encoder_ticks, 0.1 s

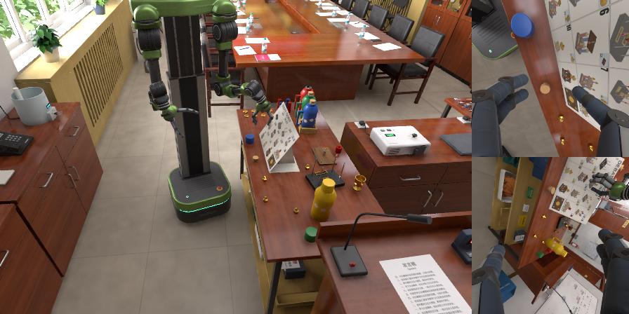R joints 5 -1 135 12 -112 -90, 459 -125 357, 25 76 -60, -28 65 70, 126, tips 0 -75 146, 12 74 147, -12 74 147. L joints 14 -11 128 -26 -86 -144, 402 348 229, 0 0 -100, 57 82 0, 61, tips 0 40 145, 12 -39 147, -12 -38 146. Torso joints 724. Base. Camera 1825 -389 1217, -73 29 -62, 36 93 1
2107,2033,3589,2186,774,1026,126,0,-75,146,12,74,147,-12,74,147,2203,1925,3504,1758,1074,411,61,0,40,145,12,-39,147,-12,-38,146,724,0,0,2048

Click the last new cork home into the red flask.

2107,2033,3589,2187,774,1026,126,0,-75,146,12,74,147,-12,74,147,2126,1938,3393,1769,1173,433,62,0,40,145,12,-39,147,-12,-38,146,723,0,0,2048
